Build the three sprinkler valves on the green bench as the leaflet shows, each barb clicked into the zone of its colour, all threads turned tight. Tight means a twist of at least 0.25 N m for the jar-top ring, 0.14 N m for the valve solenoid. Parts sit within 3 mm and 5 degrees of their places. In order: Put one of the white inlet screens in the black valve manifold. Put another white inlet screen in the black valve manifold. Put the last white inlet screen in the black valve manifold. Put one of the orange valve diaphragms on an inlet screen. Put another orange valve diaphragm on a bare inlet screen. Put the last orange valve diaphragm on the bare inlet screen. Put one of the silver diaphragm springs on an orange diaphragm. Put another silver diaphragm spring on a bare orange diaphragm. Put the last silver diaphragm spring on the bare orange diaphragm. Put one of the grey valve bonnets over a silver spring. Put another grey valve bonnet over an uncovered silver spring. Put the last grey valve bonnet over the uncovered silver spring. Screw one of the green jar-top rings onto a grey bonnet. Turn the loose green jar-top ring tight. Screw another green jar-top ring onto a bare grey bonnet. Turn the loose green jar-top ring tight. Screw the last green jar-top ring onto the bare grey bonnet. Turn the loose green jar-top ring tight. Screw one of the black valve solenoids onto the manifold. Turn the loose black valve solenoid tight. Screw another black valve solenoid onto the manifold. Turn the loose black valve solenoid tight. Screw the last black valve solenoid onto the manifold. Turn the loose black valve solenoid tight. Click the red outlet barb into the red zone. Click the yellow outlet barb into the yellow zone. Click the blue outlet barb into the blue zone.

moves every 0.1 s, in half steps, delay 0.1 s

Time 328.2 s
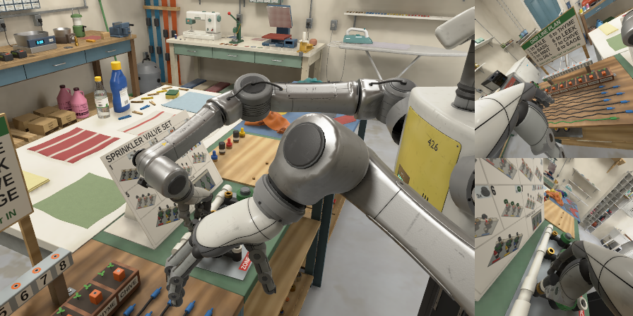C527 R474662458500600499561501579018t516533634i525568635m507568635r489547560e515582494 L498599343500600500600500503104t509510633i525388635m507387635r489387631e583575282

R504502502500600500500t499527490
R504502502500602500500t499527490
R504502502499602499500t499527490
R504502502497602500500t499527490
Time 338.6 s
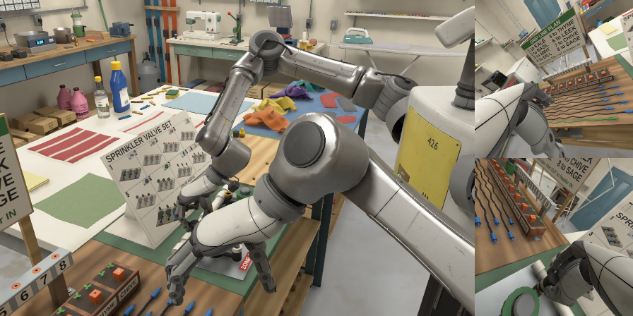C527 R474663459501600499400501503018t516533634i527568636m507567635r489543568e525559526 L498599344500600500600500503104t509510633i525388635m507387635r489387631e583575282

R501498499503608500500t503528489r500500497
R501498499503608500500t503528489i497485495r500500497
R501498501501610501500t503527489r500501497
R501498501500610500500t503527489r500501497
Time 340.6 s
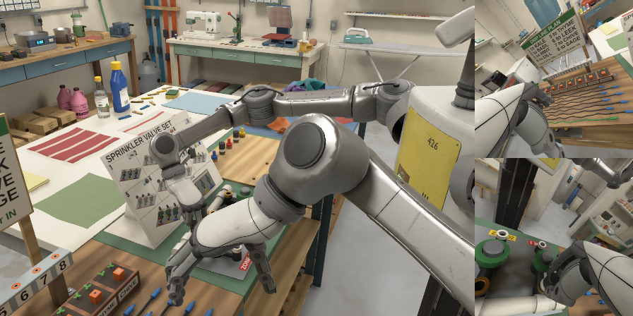C527 R474663459500600502547501412018t516533634i527567636m506567635r489547560e524598530 L498599343500600500600500503104t509510633i525388635m507387635r489387631e584575282

R506498503496584501500t501515496i498493498m500494498
R506498503497542500500t500501500i500501500m500500501
Rt500499500m500501500
hold
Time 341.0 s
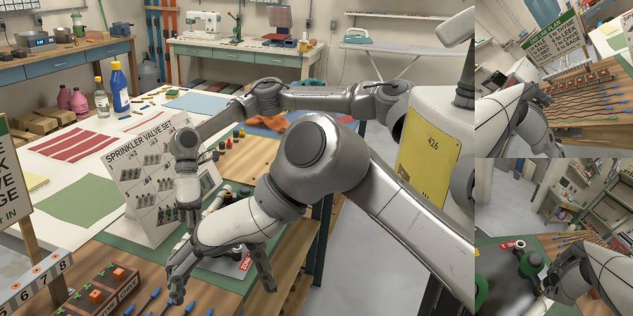C527 R474663459500600501509501400021t515531635i527569636m506568636r489547560e529596540 L498599344500600500600500503104t509510633i525388635m507387635r489387631e583575282

R504500502499476501500t500500499i500501500m500501499
R504500502500432500500t500500499
R503500500500402500500t499496499i500505499m500504499
R501498499500394500500t499494500i499507499m500507499r500498505
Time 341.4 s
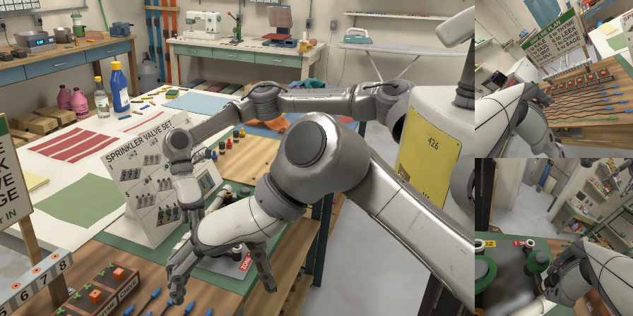C527 R474663459500600500542500409023t515531634i527570636m506570635r489547560e527598534 L498599344500600500600500503104t509510633i525388635m507387635r489387631e583575282

R501498499501392499500i499505500m501508500r500497507
R503496500503392500500t500498500m501503500r500497507
R504494499503392500500r500499506
R503496500504392502500m500498501r500500504
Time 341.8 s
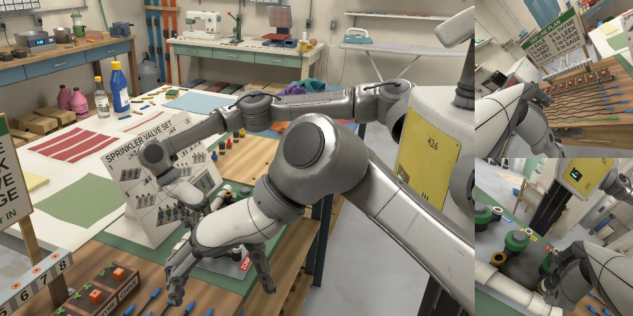C527 R474663459500600498595500468034t514526634i526575636m507577635r489543568e518598512 L498599343500600500600500503104t509510633i525388635m506387635r489387631e583575282

R503496500504392502500
R503496500504392502500
R501496501504392502500r500500501
R503496503503392500500
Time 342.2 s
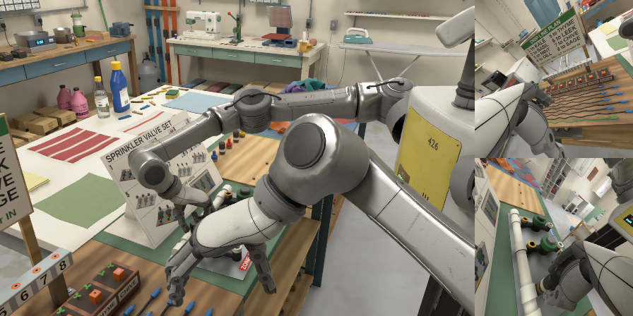C527 R474663458500600499588501548033t515526634i526575636m507575636r489544571e515591496 L498599343500600500600500503104t509510633i525388635m507387635r489387631e583575282

R503498503501392501500
R503498503501392501500e500442500
R503496503501392501500
R501496501501394501500
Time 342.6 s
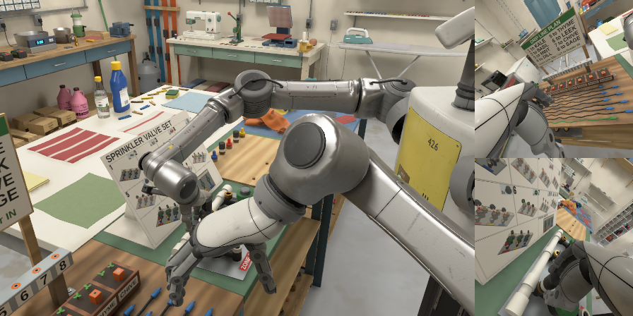C527 R474663459500600499524500597033t515526634i526575636m507575636r489544571e515580495 L498599343500600500600500503104t509510633i525388635m507387635r489387631e583575282

R501496501501394501500
R503496503500394500500
R503496503500394500500
R503496503500394500500
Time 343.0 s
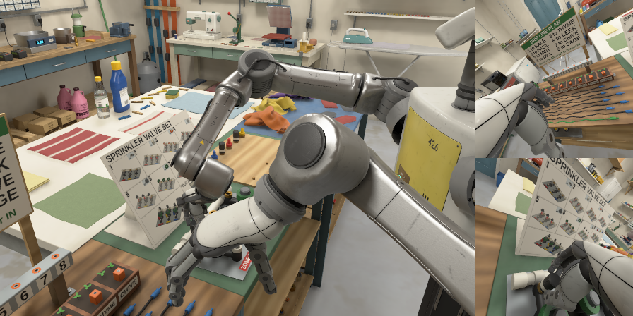C527 R474663459500600500445500584033t515526634i526575636m507575636r489544571e517568503 L498599343500600500600500503104t509510633i525388635m506387635r489387631e583575282

R504498502500396500500t500502501i500495500m500496500
R503498503497396500500t500503501i500494500m500494500
R503498503497394500500t501504501i500494500m500494500e529484577
R503498503497394500500t501505500i500494500m500494500
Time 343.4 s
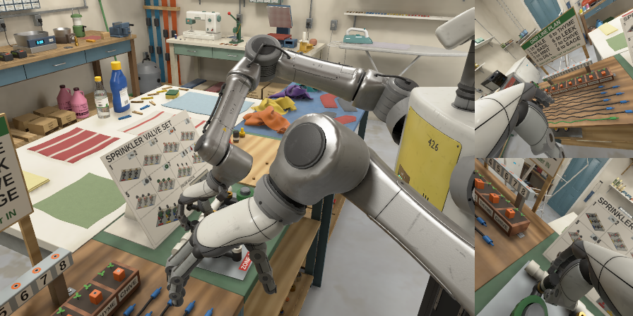C527 R474663459501600501402500517027t515528635i526571636m507571636r489544571e522561518 L498599343500600500600500503104t509510633i525388635m507387635r489387631e583575282

R500496503496418501500t501506500i500498500m500499500
R501498501496462501500t501506499m500499499
R503498500t500501500i499496499m500497499
Rt501511497i499490498m500491497r500500498
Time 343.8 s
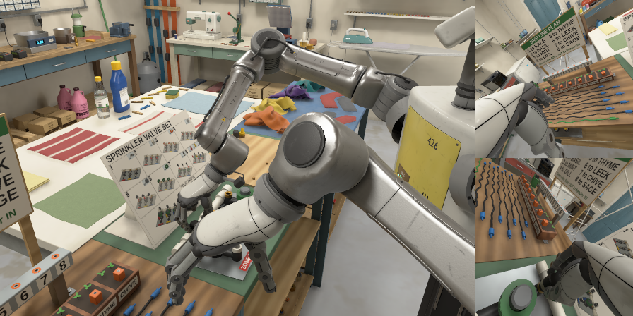C527 R474663459499600501405500469021t515532635i526570636m507570636r489544571e526558528 L498599344500600500600500503104t509510633i525388635m507387635r489387631e583575282

R501498501t502521493i498485496m499486495r500500497
R503498503499524499500t504533487i497481493m499482492r500500497
R504498502499566499500t504536484i496481492m499482491r500500497e480510461
R503498500500596500500t504536484i496479492m499481491r500500497
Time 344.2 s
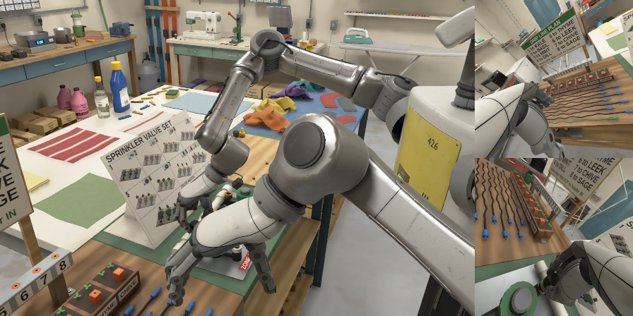C527 R474663459500600500401500483018t516533634i526567636m506567636r489544568e526559528 L498599344500600500600500503104t509510633i525388635m507387635r489387631e583575282

R501498499500604500500t504536484r500500497
R503498500500606500500t504535484r500500497
R501498501503606500500t504536484r500501497
R501498501503604500500t504536484r500501497
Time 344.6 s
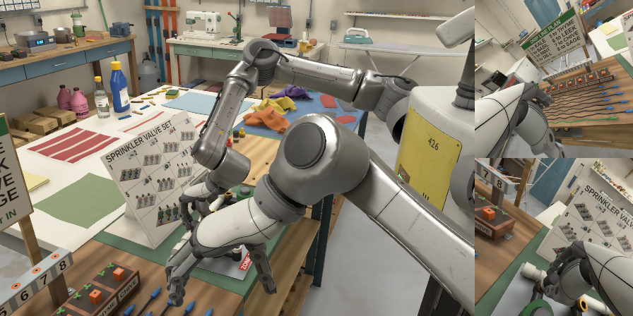C527 R474663459500600499418500557016t516534634i527567636m505566635r489544565e520563515 L498599343500600500600500503104t509510633i525388635m507387635r489387631e583575282

R501498501500604500500t504536484r500501497e481538430
R501498501500604500500t504536484m501483492
R501498501501606499500t503536484r500501498
R501498501500606500500t503536484
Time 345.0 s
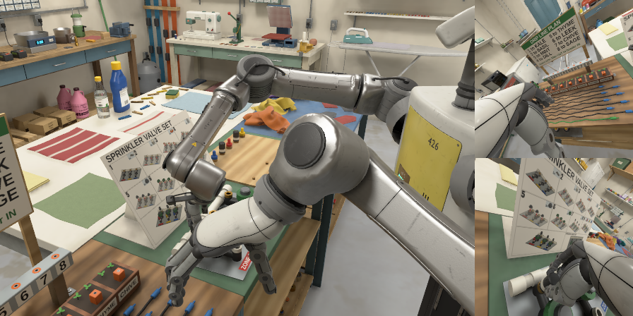C527 R474663458500600500493500600017t516533634i527567636m506566635r489545561e515574498 L498599343500600500600500503104t509510633i525388635m506387635r489387631e583575282

R501498501500604500500t503536484r500502499
R503500503500604500500t503536484
R501498504500604500500t503536484e499544476
R501498504499604501500t503536484m500483492
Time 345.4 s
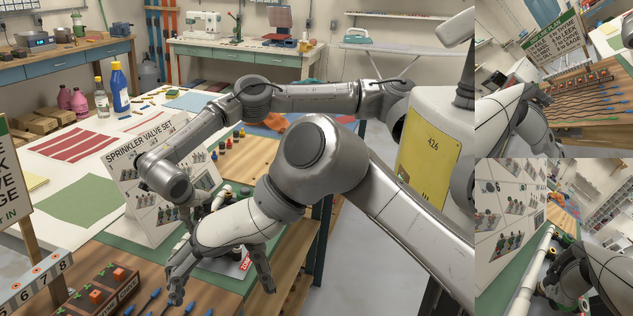C527 R474663458501600500558500581017t516533634i527567636m506566635r489547560e514583493 L498599343500600500600500503104t509510633i525388635m507387635r489387631e583575282

R503498503500604503500t503536484
R503498503499604501500t503536484
R503500506499604501500t503536484
R503500506500604500500t503536484
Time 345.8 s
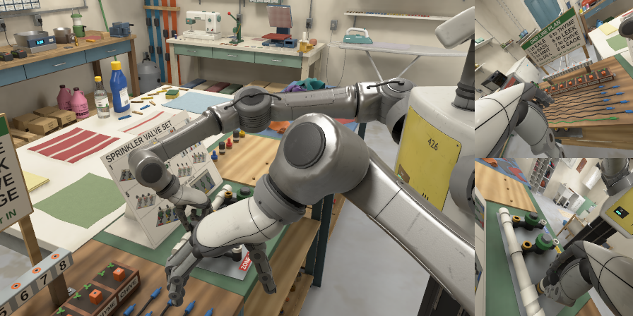C527 R474663458500600500599500516017t516533634i527567636m507566636r489547560e515591496 L498599343500600500600500503104t509510633i525388635m507387635r489387631e583575282

R504500504500604500500t503536484
R504500504497596500500t503536484
R504498504497580500500t503537484
R504498504497566500500t503537484
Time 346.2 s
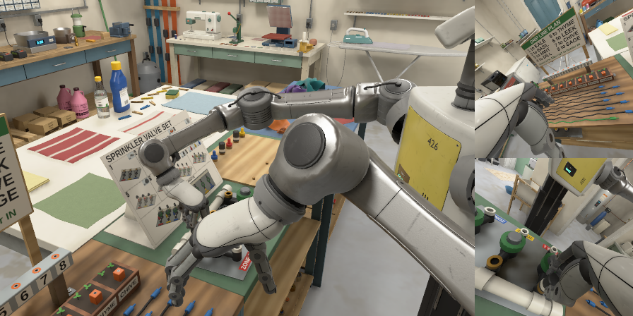C527 R474663458500600500584500446017t516533634i527566636m507566636r489547560e518596512 L498599344500600500600500503104t509510633i525388635m507387635r489387631e583575282

R504498504499558501500t503537484
R504498504500544500500t503537484
R504498504499522499500t504537484
Rt504537484
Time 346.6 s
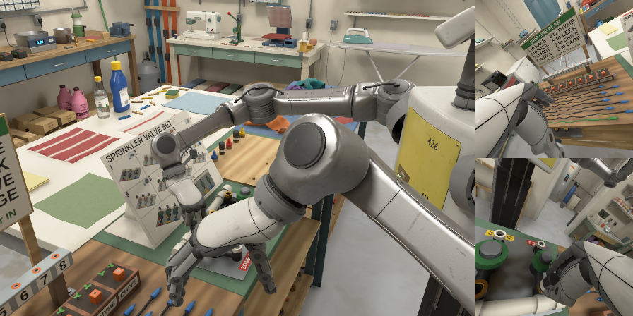C527 R474663458500600501559501420017t516533634i527566636m508566636r489547560e522596525 L498599343500600500600500503104t509510633i525388635m506387635r489387631e583575282

Rt504537484
R506498503t504537484
R506498503500508500500t504537484
R506498503500522500500t504537484
R506498503500530500500t504537484
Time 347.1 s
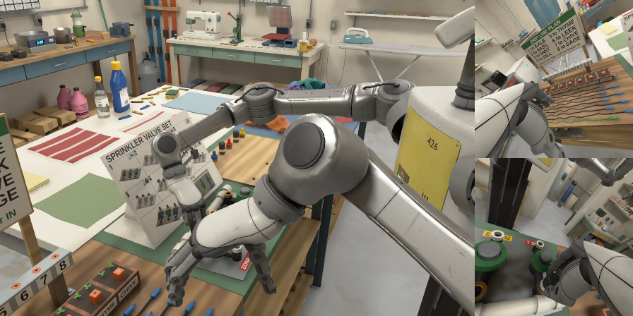C527 R474663458500600500558500418017t516533634i527566636m508566636r489547560e523597526 L498599343500600500600500503104t509510633i525388635m507387635r489387631e583575282

R506498503500532500500t504537484
R506498503499528501500t504537484
R506498503497516500500t504537483
R503498503t504537483
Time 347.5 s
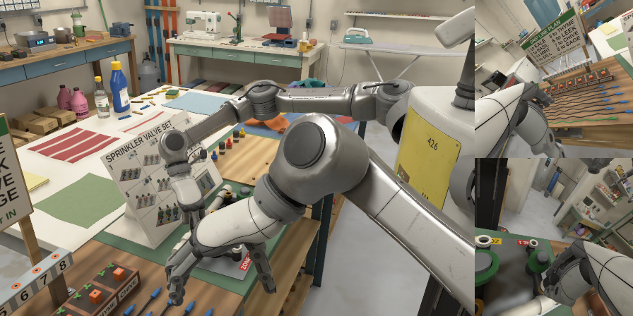C527 R474663459500600500540500408017t516533634i527564636m508567636r489547560e525596532 L498599344500600500600500503104t509510633i525388635m507387635r489387631e583575282

Rt504537483
Rt504537484m498481491
Rt502520494i497491497m499490496
Rt500501500i500500501m500499500
Rt500499500i500501500m500501500
hold
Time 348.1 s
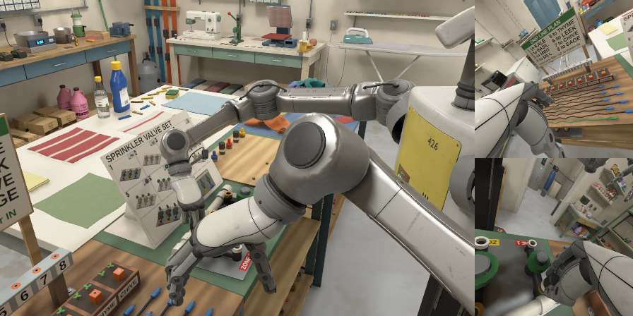C527 R474663459500600499538499408018t515532635i528565636m508568636r489547560e526596533 L498599344500600500600500503104t509510633i525388635m507387635r489387631e583575282

Rt500500499i500501499
Rm500501500
Rt499496499i500505499m500505499
Rt499493500i500510499m500508499r500498505
Rt499494500i498510500m499507499
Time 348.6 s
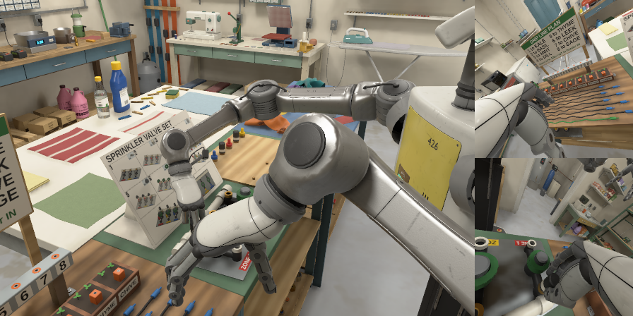C527 R474663459500600500538499407023t515530634i528568636m508571636r489547560e526596533 L498599344500600500600500503104t509510633i525388635m507387635r489387631e583575282

Rt500498500i498505500m499502500r500499506
R503490500501484501500t500501500i498500500r500499506
R503474500501456501500m500498500r500499505
R501456499500430500500r500499504
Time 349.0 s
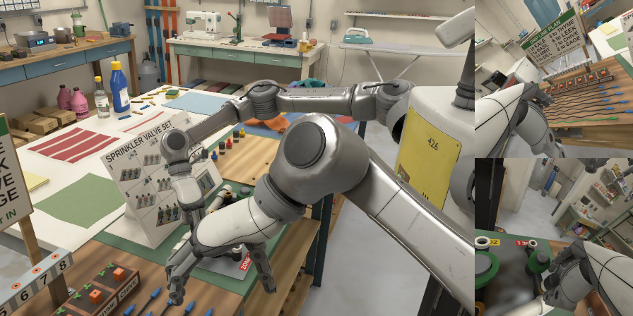C527 R474663459500600500542500409035t514525634i526576635m507576635r489545567e525596532 L498599344500600500600500503104t509510633i525388635m507387635r489387631e583575282

R500446500500410500500t500501500r500499502
R504444510503400500500
R512448530503398500500
R518460557501406499500t500498500i500502500m500502500
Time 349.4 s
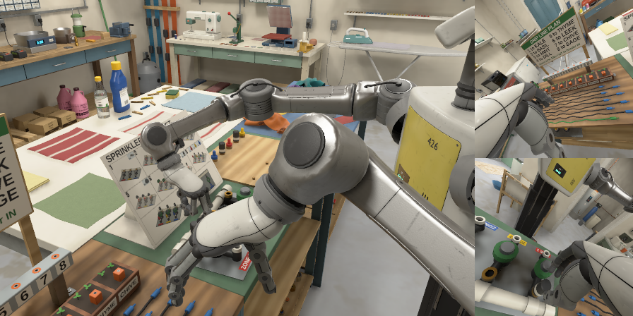C527 R474651460499600499592500461033t515526634i526575635m507575635r489543571e518588514 L498600343500600500600500503104t509510633i525388635m507387635r489387631e583575282

R523474586504418499500e500452506
R527486604503430500500e508438529
R528492608501440499500e516434540
R528496608503446497500e521440543
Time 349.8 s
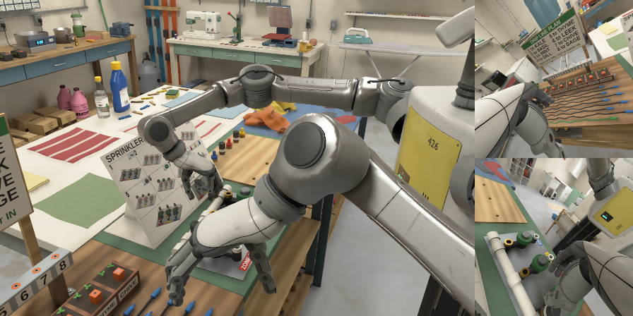C527 R478647476499600499599501513037t514524634i526577635m507577635r489543571e519579518 L498599344500600500600500503104t509510633i525388635m507387635r489387631e583575282

R530498607503450500500e527450552
R530498607503450500500
R528498608501450499500
R528496608501452499500
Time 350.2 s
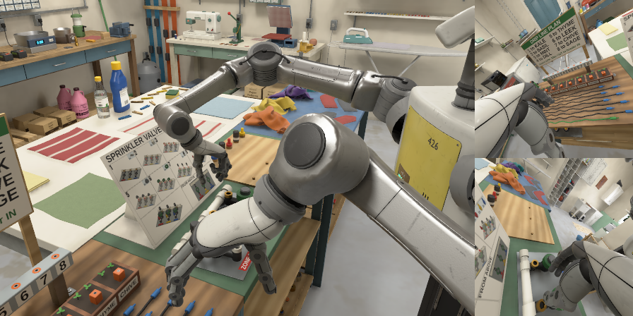C527 R484647499499600499586501551037t514524634i526577635m507577635r489543571e526567531 L498599343500600500600500503104t509510633i525388635m507387635r489387631e583575282

R528498608501452499500
R527498607503450500500
R528498605503450500500
R528498605501450499500e561472558
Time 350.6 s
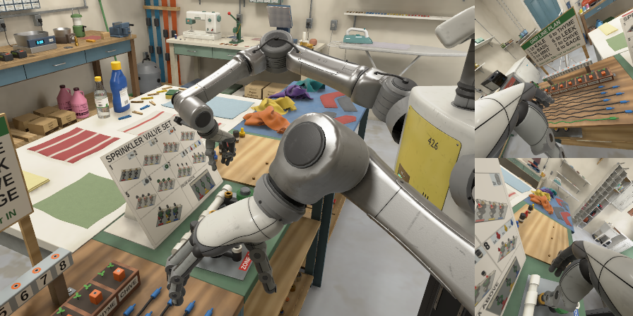C527 R489647522500600499561501579037t514524634i526577635m507577635r489543571e536561546 L498599344500600500600500503104t509510633i525388635m507387635r489387631e583575282

R524498607500450500500
R521498607501450501500
R517498608503450500500
R514498608501450501500
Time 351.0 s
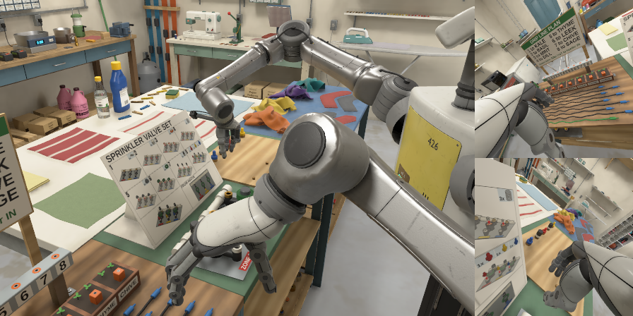C527 R494647545500600499527501596037t514524634i526577635m507577635r489543571e552556560 L498599344500600500600500503104t509510633i525388635m507387635r489387631e583575282

R508498608501450501500
R503498608501448501500
R497498607501448501500
R488498607501450501500
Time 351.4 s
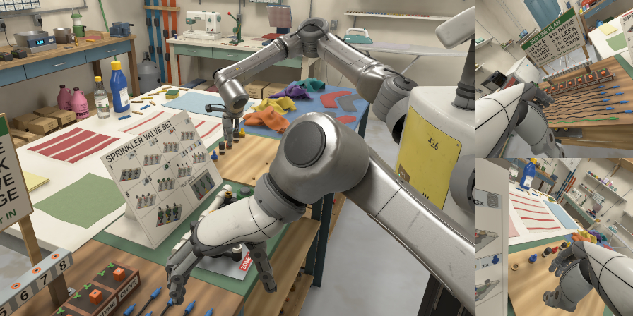C527 R495647569501600500489501599037t514524634i526577635m507577635r489543571e570555572 L498599344500600500600500503104t509510633i525388635m507387635r489387631e583575282

R481500606500452503500
R480506601500452503500
R482518597500454503500
R484530582501462504500
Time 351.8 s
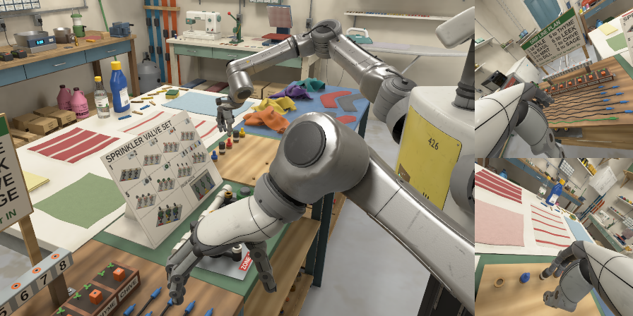C527 R492648591502600499453501588037t514524634i526577635m507577635r489543571e581558577 L498599344500600500600500503104t509510633i525388635m507387635r489387631e583575282

R487540562501472504500
R493548539501482504500
R498550518501490504500
R500538506
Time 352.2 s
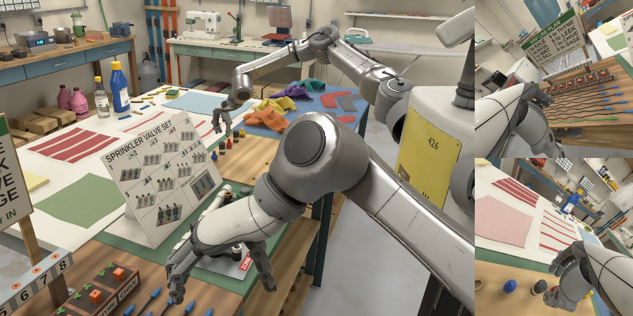C527 R488657606502600500435501576037t514524634i526577635m507577635r489543571e580563578 L498599344500600500600500503104t509510633i525388635m507387635r489387631e583575282

R501516501
hold
hold
hold
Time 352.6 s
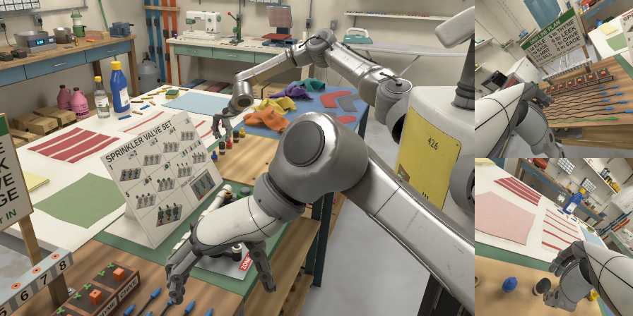C527 R488662607500600500433500575037t514524634i526577635m507577635r489543571e578565578 L498599344500600500600500503104t509510633i525388635m507387635r489387631e583575282

hold
R502498496
R500496494e490496495
R502496496
hold
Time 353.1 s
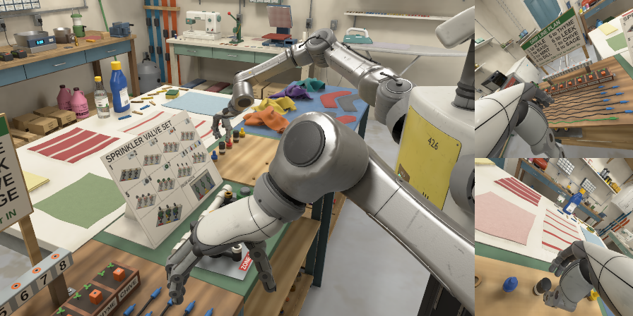C527 R488662606500600500433500575037t514524634i526577635m507577635r489543571e578565578 L498599344500600500600500503104t509510633i525388635m507387635r489387631e583575282

R504498499
hold
R501500499
R503512497
R502526496
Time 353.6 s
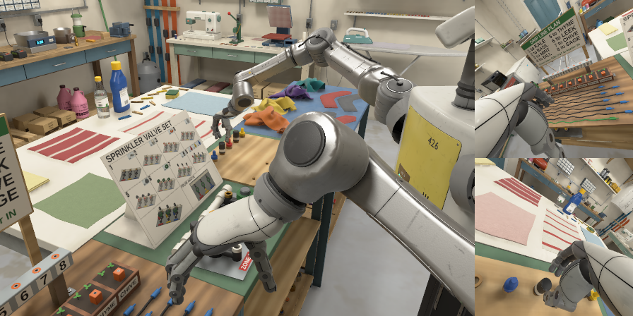C527 R488662606500600500433500575037t514524634i526577635m507577635r489543571e578565578 L498599344500600500600500503104t509510633i525388635m507387635r489387631e583575282

R501532499
R501528499
R503516497
hold
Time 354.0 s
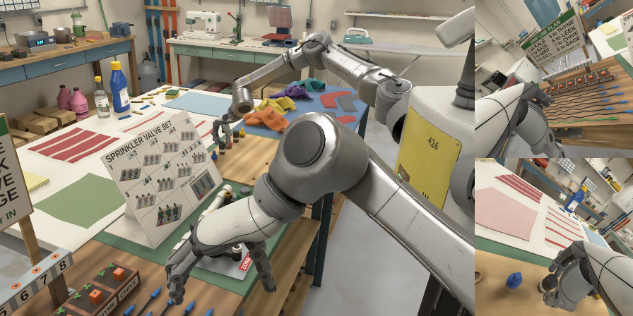C527 R488669606500600500433500575037t514524634i526577635m507577635r489543571e575567577 L498599344500600500600500503104t509510633i525388635m507387635r489387631e583575282

hold
Rt500502500i500499500m500498500
Rt501505500i500496500m500495500
hold
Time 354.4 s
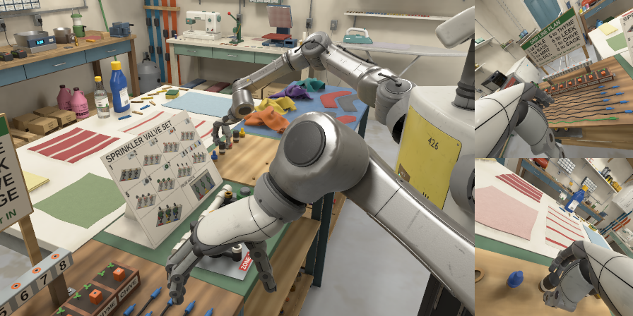C527 R488670606500600500433500575037t514524634i526577635m507577635r489543571e575568577 L498599344500600500600500503104t509510633i525388635m507387635r489387631e583575282

Rt501504500i500496500m500495500
Rt501503500i500496500m500495500
Rt500503500i500496500m500495500
Rt500503500i500496500m500495500
